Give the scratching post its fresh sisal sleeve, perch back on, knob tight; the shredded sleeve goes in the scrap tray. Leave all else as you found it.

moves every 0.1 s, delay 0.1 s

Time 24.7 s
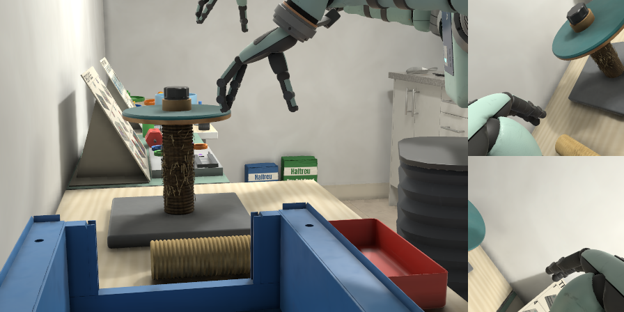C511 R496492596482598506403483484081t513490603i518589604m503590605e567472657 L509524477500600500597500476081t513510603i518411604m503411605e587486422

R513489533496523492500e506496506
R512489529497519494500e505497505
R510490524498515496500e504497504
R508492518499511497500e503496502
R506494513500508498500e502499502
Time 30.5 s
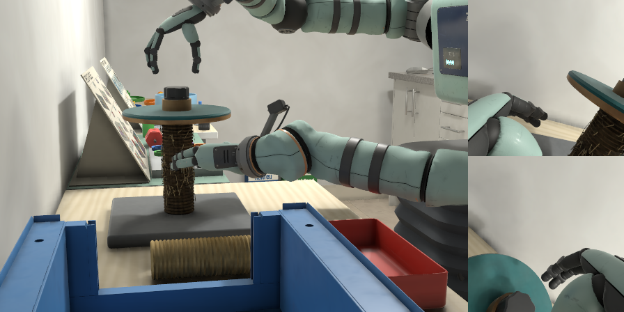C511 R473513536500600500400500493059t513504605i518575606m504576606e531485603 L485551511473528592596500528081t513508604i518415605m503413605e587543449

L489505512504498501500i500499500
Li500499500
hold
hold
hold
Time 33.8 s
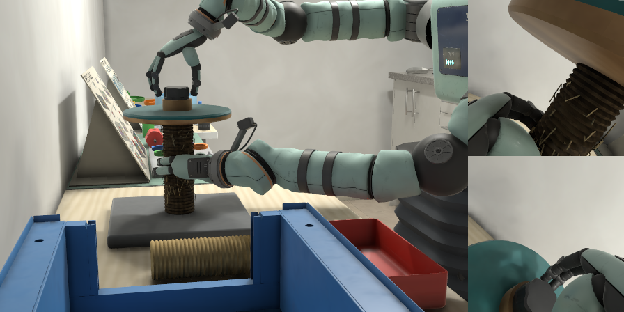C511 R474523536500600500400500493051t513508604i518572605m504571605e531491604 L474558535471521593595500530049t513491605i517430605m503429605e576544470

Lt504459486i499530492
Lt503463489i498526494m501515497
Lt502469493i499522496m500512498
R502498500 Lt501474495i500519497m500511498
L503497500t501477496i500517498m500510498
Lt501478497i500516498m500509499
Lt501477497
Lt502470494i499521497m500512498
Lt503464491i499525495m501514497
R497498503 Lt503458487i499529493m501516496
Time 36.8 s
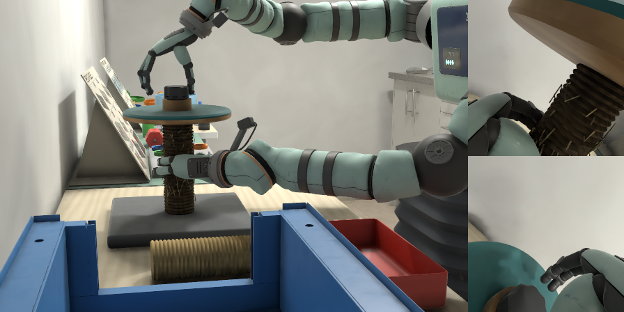C511 R469522538500600500400500493062t515497604i518572605m504571605e531492604 L474558534471521593595500530049t512491605i518430605m503430605e576544470

R484499497t498511500 Lt502476496i500518497
R487498490t502510500 Lt502476496
R492498484t506509501 Lt502474495i499519497m500511498
R499498481t509507501 Lt503468493i499522496m500513497
R507499480t511502501 Lt503464491i499525495m500514497
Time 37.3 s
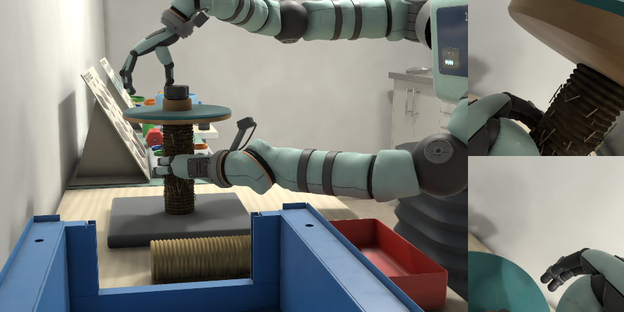C511 R461522537500600500400500492049t503510603i518572605m504571605e531490596 L474558535471521593596500530050t512492605i518430605m504430605e576544470

R513499483t512496501 Lt503461489i500527494m500515497
R518500488t511490502
R521500496t508485502 Lt503462489i500526494
R520500505t502483501 Lt503463490i499525495m500514497
R516500511t498485500 Lt503465491i499524495m500513497
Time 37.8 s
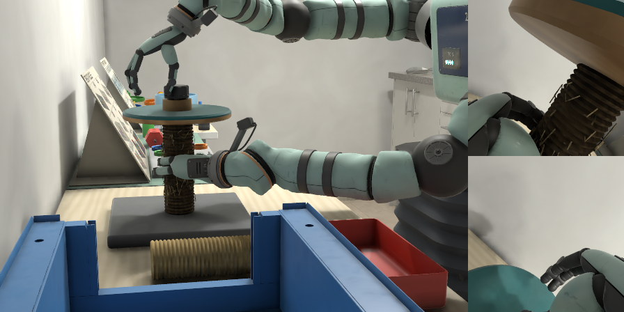C511 R466522530500600500400500493043t520516604i518572605m504571605e532490594 L474558534471521593596500530049t512492605i518430605m503430605e576544470

R511499515t495488500 Lt503468493i499522496
R504498517t494492500e500500516 Lt502470493i500521496m501512497
R499498517t493497500e500498512 Lt502472495i500520497m501511498e500499502
R494498515t492502500 Lt502473495i500519497
R488499511t491506500 Lm500511498
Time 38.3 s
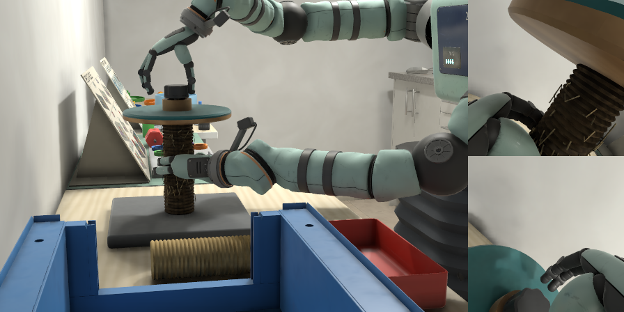C511 R470522536499600500400499493061t520498604i518572605m504571605e531491603 L474558534471521593596500530049t512492605i517430605m503430605e576544470

R485498505t492510500
R484498497t497512500 Lt503471494i500522496m500512497
R487498490t502511500 Lt503466492i500524495m500514497
R492498484t506510500 Lt503465491i500525495
R499498481t509507501 Lt503464491i499525495
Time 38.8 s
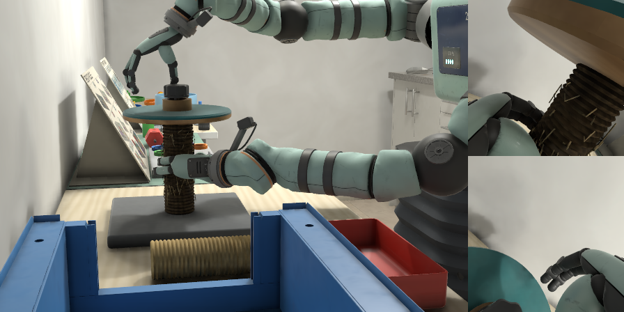C511 R462522539500600500400500492054t504505603i518572605m504571605e531490599 L474558535471521593596500530049t512492605i518430605m503430605e576544470

R506499480t511502501 Lt503465491
R513499482t512496502 Li499524495
R519500487t511490502
R521500496t508485502 Lt503467492i500523495
R520500505t502484501
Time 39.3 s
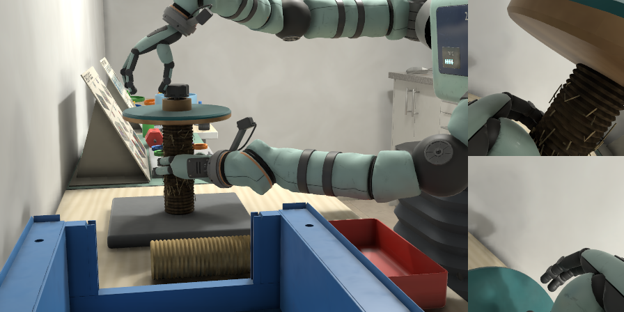C511 R463521531500600500400500492038t514521603i518572605m504571605e532489592 L474558534471521593596500530049t512492605i517430605m503430605e576545470

R516499511t497485500 Lt503468493i500522496m501513498
R511499515t495489499 Lt503469493m501512497
R506499514t494492499 Li499521496
Rt493498500 Lt502470493
R502498503t492501500
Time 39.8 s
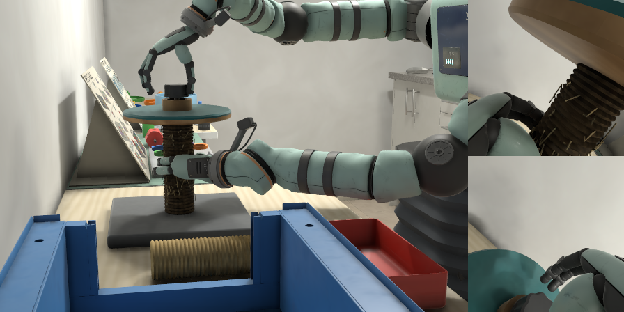C511 R470522535499600500400499493059t520500604i518572605m504571605e531492601 L474558534471521593596500530049t513492605i518430605m504430605e576545470

Rt491504500 Lt503468493i500522496
Rt492506500
Rt493507500
Rt495508500
Rt497509500
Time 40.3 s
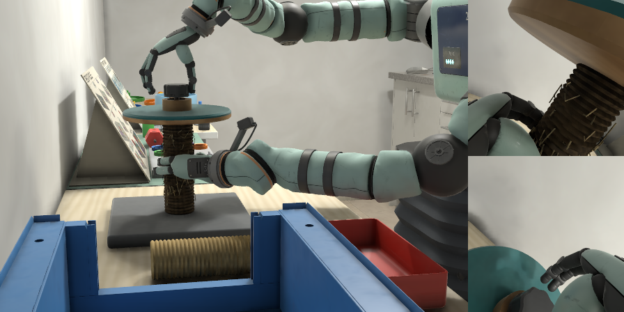C511 R471522535500600500400500493059t512500604i518572605m504571605e531492601 L474558534471521593596500530049t513492605i518430605m504430605e576544470

Rt498510500 Lt503469493
Rt499511500
R499498503t500512500
R496498509t501513500
R493498512t501515500
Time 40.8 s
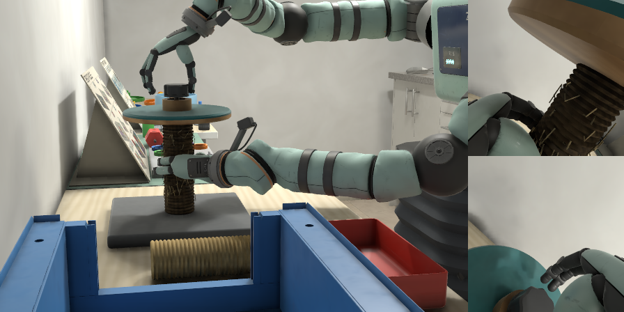C511 R471522536500600500400500493058t510501604i518572605m504571605e531492602 L474558534471521593595500530049t512492605i518430605m504430605e576544470

R488498511t502516500
R485498505t504516500
R485498497t506513500
R487497490t507508500
R491498485t508504501
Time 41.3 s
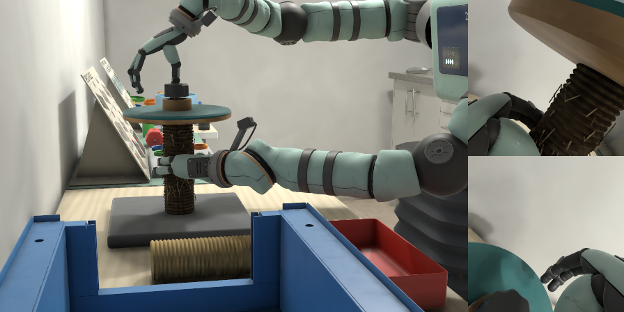C511 R464522540500600500400500493045t507514604i518572605m504571605e531491601 L474558535471521593595500530049t513492604i518430605m504430605e576544470

R497498482t508499501
R505498481t507495501
R512499484t506492501
R517499489t504488501
R519499495t501485501
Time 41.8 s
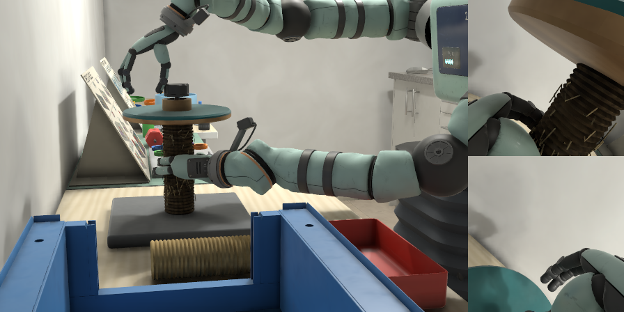C511 R462521532500600500400500493038t516521604i518572605m504571605e532490592 L474558534471521593596500530049t513492605i518430605m504430605e576545470

R519499504t497484500
R516499511t495488499e498502517
R511498515t494492499
R506498516t492497499
R500498517t492502500
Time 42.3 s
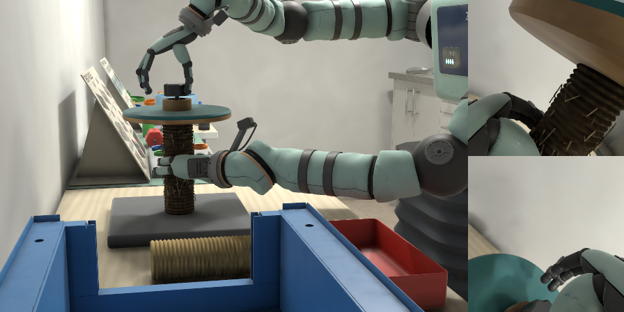C511 R470521533499600500400499493059t518500604i518572605m504571605e531491599 L474558534471521593596500530049t513492605i518430605m504430605e576544470

R500498515t494505500
R511498509t496507500
R518499501t499507500
R512499491t502504500
R504498487t503502501
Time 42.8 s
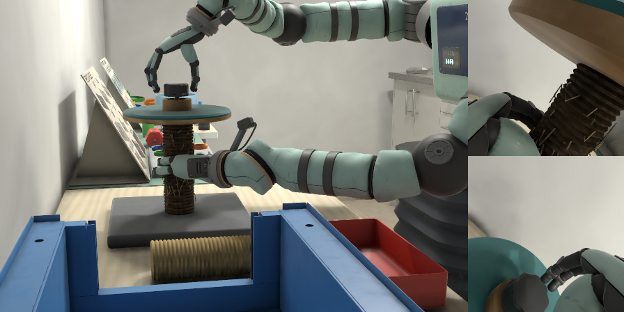C511 R473522539499600500400499493054t510505604i518572605m504571605e531492606 L474558534471521593596500530049t513492605i518430605m504430605e576544470

R501498491
hold
hold
Rt500504500i500496500m500496500
Rt500509500i500490500m500490500
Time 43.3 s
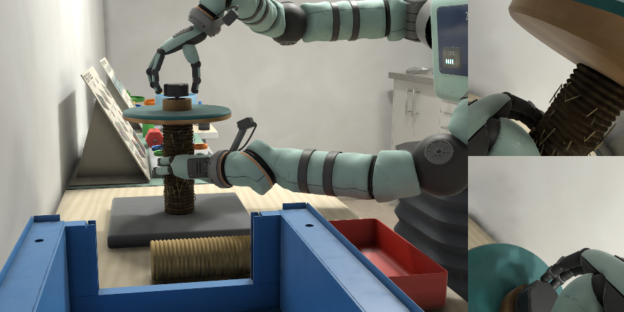C511 R474522535500600500400500493052t512507605i518572605m504571605e531492603 L474558534471521593596500530049t513492605i518430605m504430605e576544470

Rt500511500i500488500m500489500
Rt500509500i500495500m500495500
Rt500504499m500499499
Rt502522495i499486497m500493498
Rt504537487i499475493m500487496
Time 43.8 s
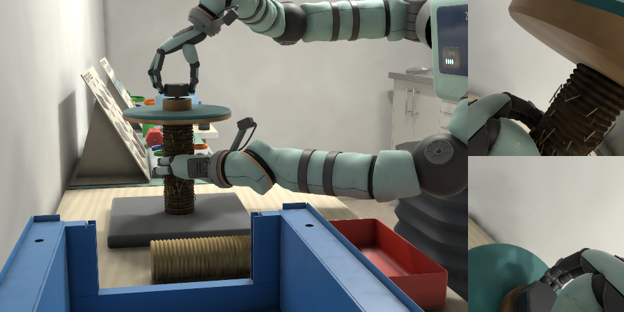C511 R474522535500600500400500493041t512512605i518565606m503565606e531492603 L474558534471521593596500530049t513492605i518430605m504430605e576544470

Rt505542482i499471490m500484495
R502497500t504541483i499471490m501484495
R502495500t504538485m501483495
R502494501500492500500t502531490i499476493m502486496
R502496501500471500500t502527492i500480495m502487497
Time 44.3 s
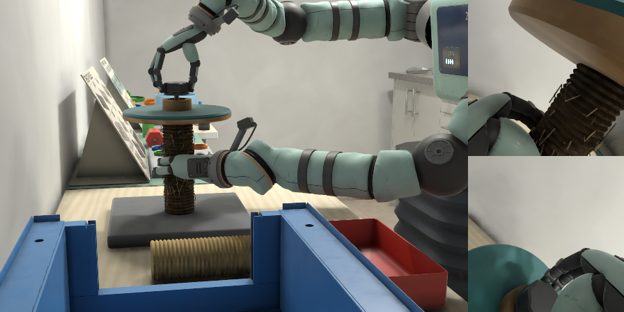C511 R474521535500600500400500491037t513515605i517564605m502564605e531491603 L474558534471521593596500530049t513492605i518430605m504430605e576544470

R502498501500454500500t501524493i500482496m502489497
R502498502500449500500t501525493
R502497501499456500500t501527493i498481496
R502498500499476501500t502530491i498479494m501487496
R502498500t502531490
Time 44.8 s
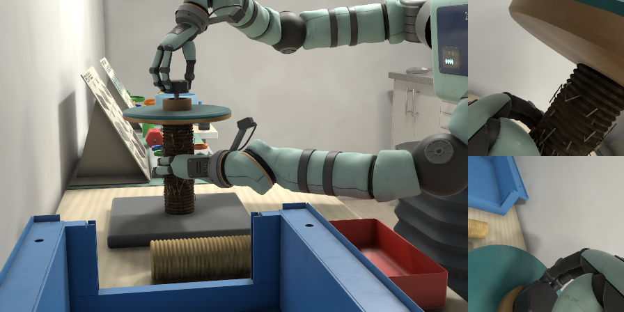C511 R474520535500600500434500425038t512513604i518564605m503564605e532496610 L474558534471521593596500530049t513492605i518430605m504430605e576544470

Rt503530492i499480495m501488497
Rt502523495i499485497m500490498
R502496501
R502489501
R505486505500501500500
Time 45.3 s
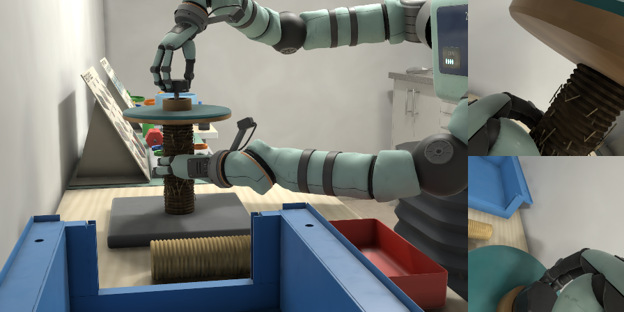C511 R474519535499600500436499423038t512513605i518564605m503564605e532497610 L474558534471521593596500530049t513492605i518430605m504430605e576544470

R514490516500504500500
R522494527500508500500t502527493i499483496m501490497
R527496536500510499500t502531491i499481495m501489497
R530497541500511499500t503535489i499478494m501487496
R532497542501512499500t504539486i499475492m501485495
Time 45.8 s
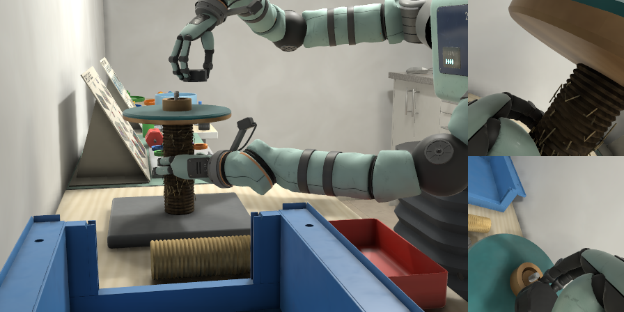C511 R483516548499600499427499432038t512513604i518563605m503564605e534495624 L474558534471521593596500530049t513492605i518430605m504430605e576544470

R532501541501512499500t504538486
R530510539501511499500t504537487i498476492m501486495
R525522533500509499500t503535488i498477493m501487496
R517535521500507499500t503532490i498479494
R509545510t503530492i499481495m502489497
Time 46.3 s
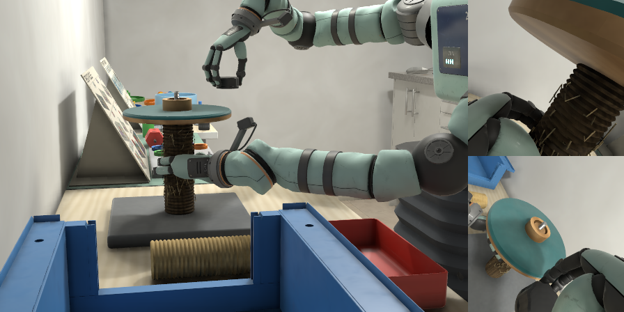C511 R497521567499600500415499447037t512513604i518563605m502564605e545495647 L474558534471521593596500530049t513492605i518430605m504430605e576544470

R503548502501501499500t502522495i499486497m502491498
R500549497501501500500t501520496i500487497m501492498
R499549495
R497548493t501524494i499485496m501491497
R496548491t502530491i499482495m501489496
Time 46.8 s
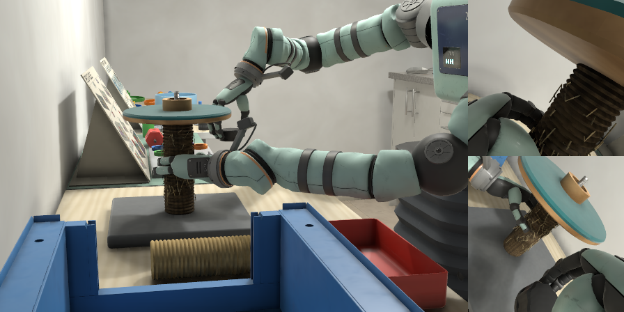C511 R498548569500600500413500450038t513512605i518563605m503564605e549510648 L474558535471521593596500530049t513492605i518430605m504430605e576544470

R495546489t503539486i499476492m501486495
R496540489t504542483i499473491m501484495
R497533492t504543483
R499524496t503541484i499474491
R501514498t501526493i500484496m500490497
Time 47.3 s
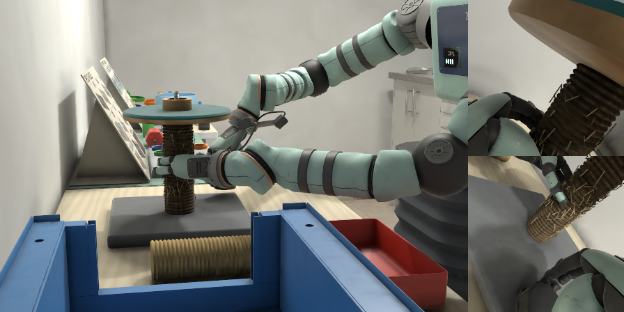C511 R495574564501600500413501450037t513513605i517563605m504564605e551524641 L474558535471521593596500530049t513492605i518430605m504430605e576544470

R501505500t500505500i500497500m500498500
R501500500t501499500i499501500m500501500
Rt501499500i499502500m500502500
Rt500499500i500502500m500502500
Rt500499500i500502500m500502500
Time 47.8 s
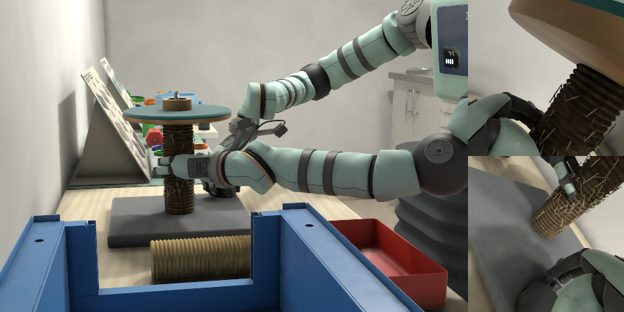C511 R495577564500600500413500450042t513510605i518565605m504565605e552527640 L474558535471521593596500530049t513492605i518430605m504430605e576544470

Rt500494500i500507500m500507500
Ri500508500
Rt500496500i500505500
Rt500499500
hold
Rt500501500
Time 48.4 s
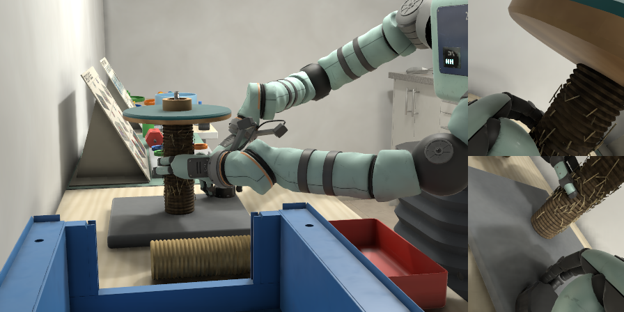C511 R495577564500600500413500450054t513505605i518572605m504573605e552527640 L474558535471521593596500530049t513492605i518430605m504430605e576544470

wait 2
R502482500t500498500i500503500m500503500
R503465502t500497500i500504500
R506455507t500496500i500504500m500504500
R508450511
R508447510t500498500i500502500m500502500 Lt504469493m499512498
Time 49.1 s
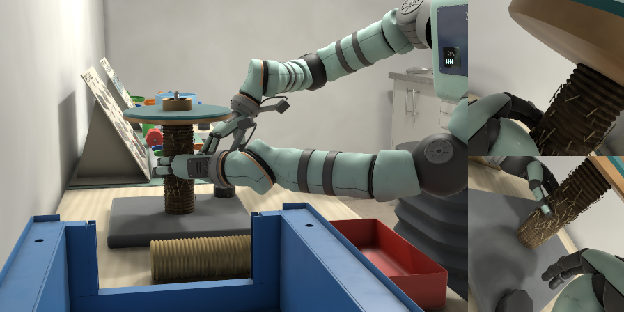C511 R496562566500600500413500450061t513503605i518576605m504576605e550521644 L474558535471521593596500530049t513492605i518430605m504430605e576544470

R507446508i500501500
R506446506
R505445504
R502445501
R499447495500501500500
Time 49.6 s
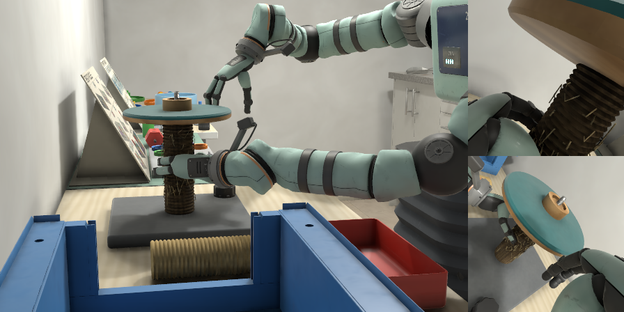C511 R499533570500600500413500450063t513501605i518577605m503577605e548504649 L474558535471521593596500530049t513492605i517430605m503430605e576544470

R491454484500503500500
R482463473500504500500
R475477463500505500500
R472489458500506500500
R471496456500507501500
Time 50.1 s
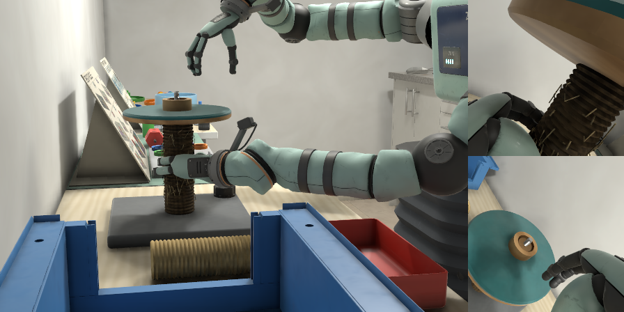C511 R489514557501600501410501456063t513501605i518577605m503577605e538491636 L474558535471521593596500530049t513492605i517430605m503430605e576544470

R471499457499507501500
R473503460499506501500
R477508466500505501500
R487517479500503502500 Lt503470494i500521496m501512498
R496525492
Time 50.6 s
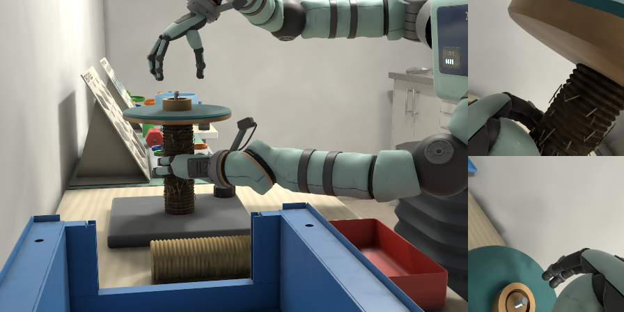C511 R475516536501600501406501467063t513501605i518577605m503577605e531489609 L474558534471521593596500530049t513492605i517430605m503430605e576544470

R501526499
R502523501
R502513501 Lt503469493i499522496
R502503500
Lt503468493
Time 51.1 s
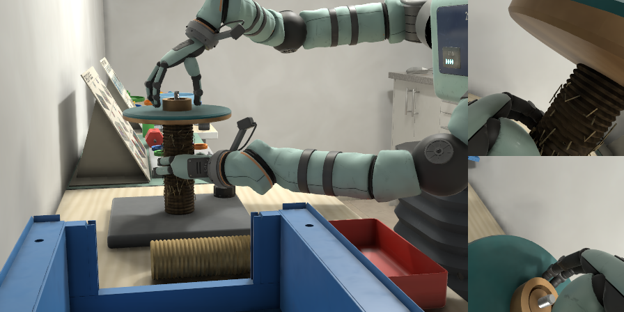C511 R474528535500600500406500467063t513501605i518577605m503577605e532496608 L474558534471521593596500530049t513492605i517430605m503430605e576544470

Rt500502500i500498500m500497500
Rt500507500i500492500m500492500
Rt500511500i500489500m500488500
Rt500511500i500489500m500489500
Rt500504500i500495500m500500499
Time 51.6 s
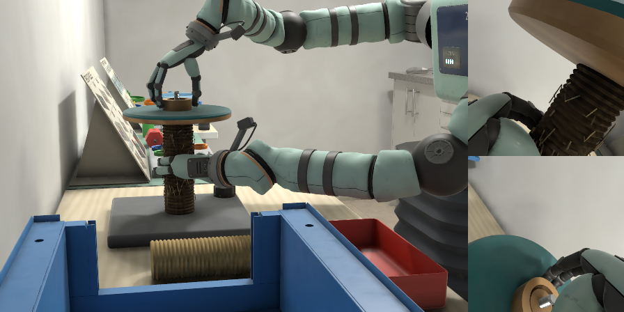C511 R474528535500600500406500467049t513508605i518569606m503570606e532496608 L474558534471521593596500530049t513492605i517430605m503430606e576544470

Rt501515499i500491499m500495499
Rt502532493i499481496m500489497
Rt504545484i499472492m500484496
Ri499472492
Rt505545483i499469491m501482496
Rm501481495
Rt504542485i499471492m501483496
Rt503537489i499475494m501485497
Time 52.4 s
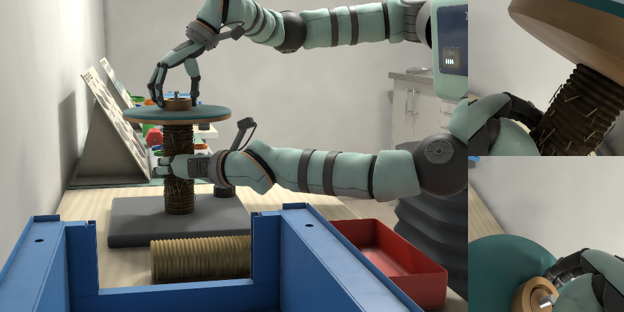C511 R474528535500600500406500467045t512510605i518568605m503568605e532496608 L474558534471521593596500530049t513492605i517430605m503430606e576544470

R501497501t503530493i499480496m501488498
R501491501t502522495i498484497m501490498
R502482500t502519497i498487498m500492498
R502473500t501517497i498488498
R501468501t502525495i499484497m500490498
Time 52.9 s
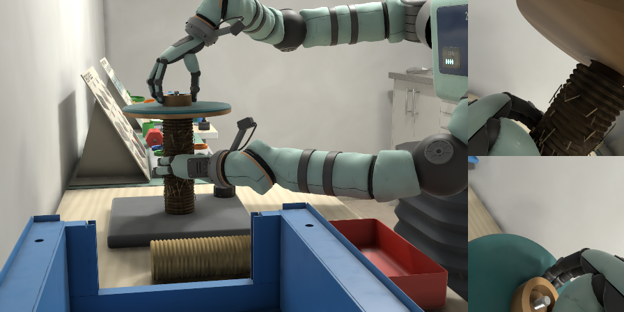C511 R474525535500600500406500467046t513509605i518568605m503568605e531495608 L474558534471521593596500530049t513492605i517430605m503430606e576544470

R499472506500501500500t503536491i499477495m501487497
R495478513500502500500t504543485i499472492m501484495
R487487526500503500500t504545483i499470491m501483495
R482494536500504500500
R480498540500504500500t504543485i500471492
